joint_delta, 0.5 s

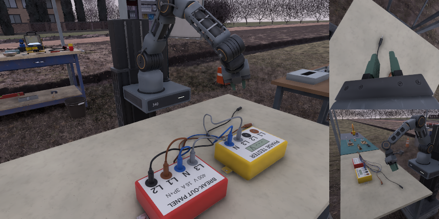R joints -5 30 94 39 67 33, 518 152 992, -14 57 -81, 76 59 29, 27. Torso joints 485. Base. Camera 995 -531 1231, -76 50 -40, 56 83 -3

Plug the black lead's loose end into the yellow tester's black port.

R474561547657487554500 B500500500
